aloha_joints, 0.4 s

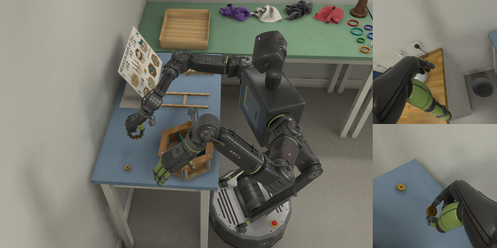R joints 93 28 -93 83 59 -71 67, 621 -113 973, 0 1 -100, 100 -9 0, 10, tips 15 28 124, 15 63 126, 7 44 68, -9 40 61, -21 39 55. L joints 125 50 -81 74 87 -97 23, 523 341 1287, -1 0 -100, -100 0 1, 96, tips 15 12 123, 21 -106 124, 4 -106 125, -13 -107 122, -28 -104 102. Torso joints 407. Base. Camera 621 955 2207, -15 -65 -75, -97 26 -3
[2.177, 0.877, -1.409, 1.286, 1.512, -1.699, 0.402, 1.00, 0.015, 0.012, 0.123, 0.021, -0.106, 0.124, 0.004, -0.106, 0.125, -0.013, -0.107, 0.122, -0.028, -0.104, 0.102, 1.615, 0.489, -1.628, 1.456, 1.025, -1.237, 1.175, 0.11, 0.015, 0.028, 0.124, 0.015, 0.063, 0.126, 0.007, 0.044, 0.068, -0.009, 0.040, 0.061, -0.021, 0.039, 0.055, 0.407, 0.000, 0.000, 0.000]

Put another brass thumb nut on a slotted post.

[2.178, 0.875, -1.410, 1.281, 1.512, -1.700, 0.400, 1.00, 0.015, 0.012, 0.123, 0.021, -0.106, 0.124, 0.004, -0.106, 0.125, -0.013, -0.107, 0.122, -0.028, -0.104, 0.102, 1.720, 0.493, -1.589, 1.707, 1.090, -1.402, 1.291, 0.00, 0.016, 0.043, 0.120, 0.017, 0.047, 0.121, 0.007, 0.044, 0.064, -0.010, 0.041, 0.057, -0.021, 0.040, 0.052, 0.406, 0.000, 0.000, 0.000]
